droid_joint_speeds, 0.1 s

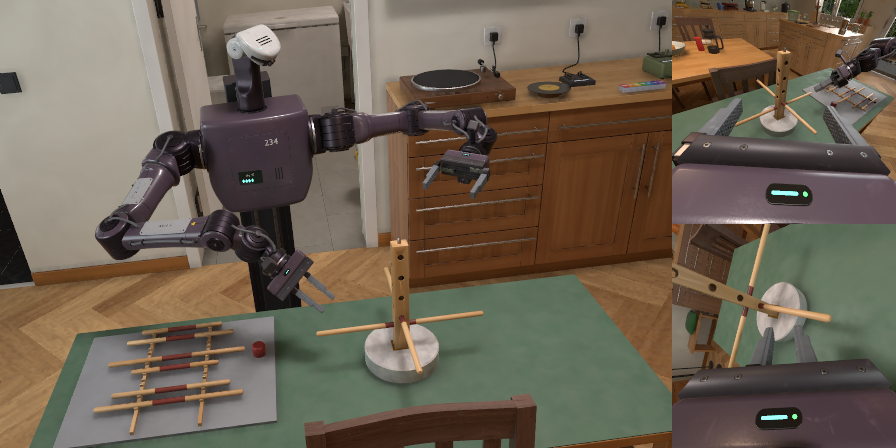R joints 67 31 -70 100 -45 -19 -49, 571 81 918, 45 67 -59, 29 -74 -61, 26. L joints 109 120 -93 111 -41 49 -112, 430 427 1080, 70 -68 -23, -69 -72 0, 110. Torso joints 629. Base. Camera 1688 -64 1732, -87 14 -48, 20 98 -7

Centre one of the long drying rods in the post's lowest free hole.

[0.15, 0.58, -0.02, -0.15, -0.23, 0.93, -0.97, 0.76, 0.00, 0.00, 0.00, -0.01, 0.00, 0.00, 0.00, 0.00, 0.000, 0.000, 0.000, 0.00]
